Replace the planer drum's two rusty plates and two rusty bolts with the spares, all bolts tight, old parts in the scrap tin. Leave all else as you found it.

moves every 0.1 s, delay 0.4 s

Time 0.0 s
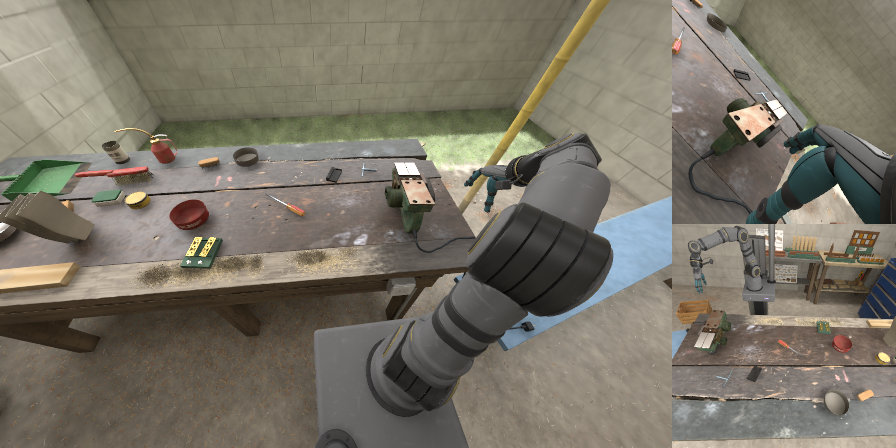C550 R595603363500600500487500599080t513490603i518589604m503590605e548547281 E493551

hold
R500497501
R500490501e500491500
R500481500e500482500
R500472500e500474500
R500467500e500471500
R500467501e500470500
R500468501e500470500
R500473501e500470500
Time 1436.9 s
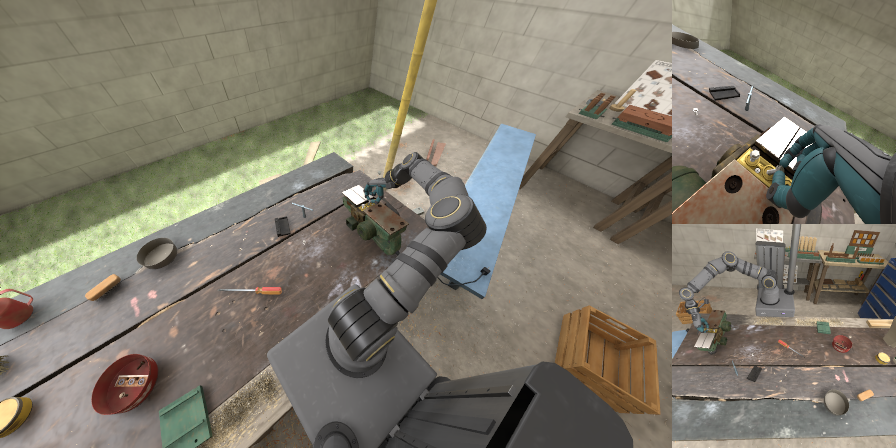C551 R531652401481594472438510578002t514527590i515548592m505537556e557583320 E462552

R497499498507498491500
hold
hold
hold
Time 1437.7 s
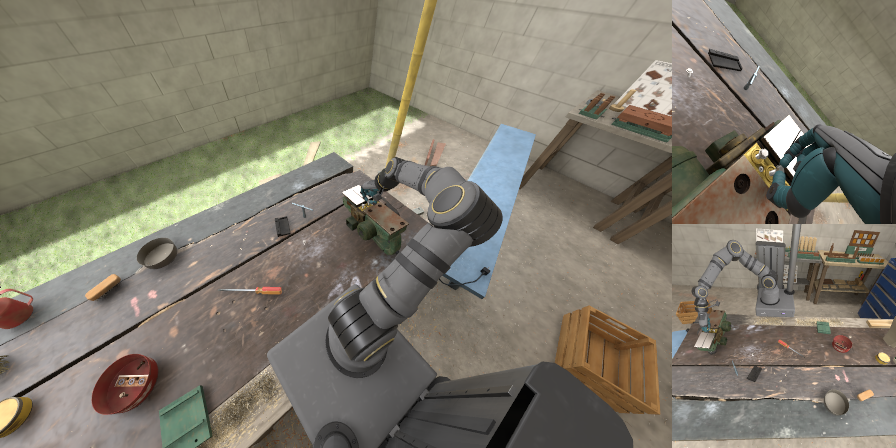C551 R530652400508599495437510577002t514528590i515548592m505537556e553570314 E462552

R500501500
hold
hold
R499501500
R499501500
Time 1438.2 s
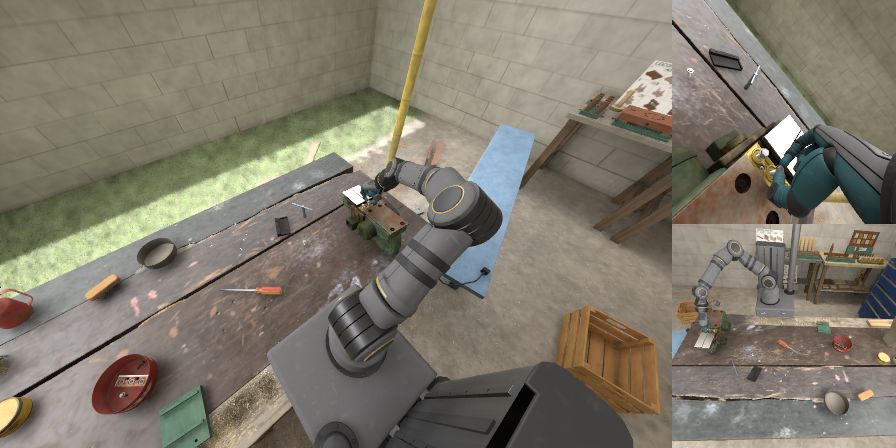C551 R530652400509599495437510577002t514528590i515548592m505537556e553570314 E462552

R499502500
hold
R500501500
hold
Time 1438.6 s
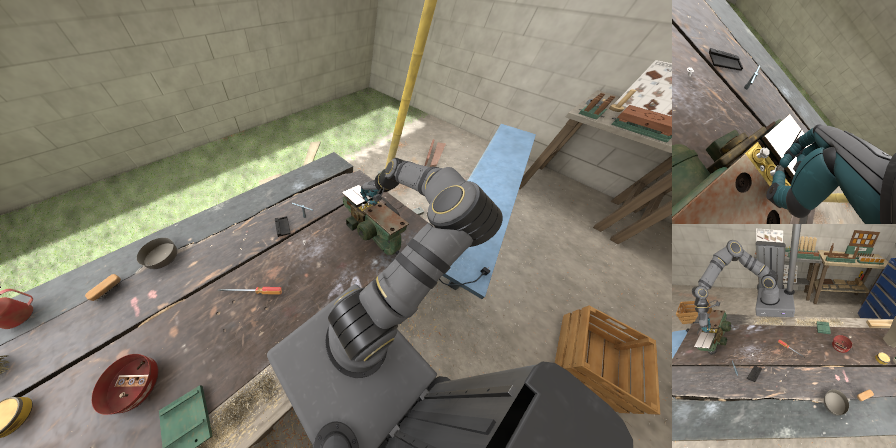C551 R530652400509599495437510577002t514528590i515548592m505537556e553570314 E462552

hold
R499501500500516498500
R499502500501531496500
R499502500502544495500
R500502500502549494500
R500501500503551494500e421470509
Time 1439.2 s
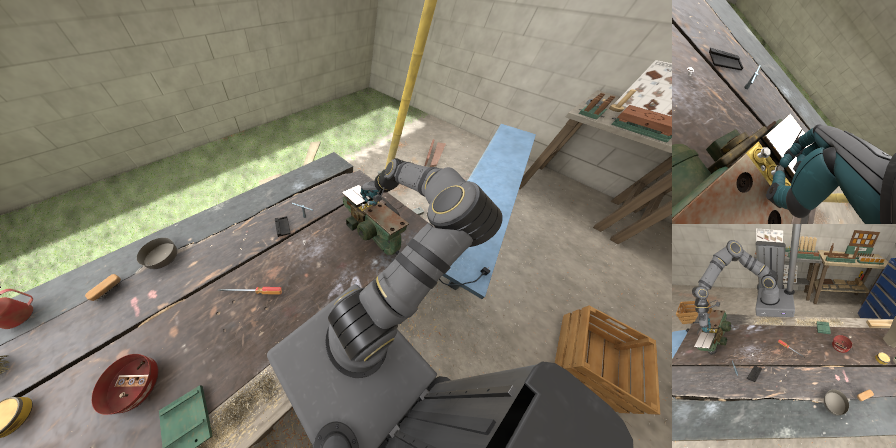C551 R530653400509599495437510577002t514528590i515548592m505537556e553570314 E462552

R501500500504551494500i501497499
R501499501505551493500t502502501
R501496501505550493500i500498499e430497509
R502495502504539494500t500501500i499500500
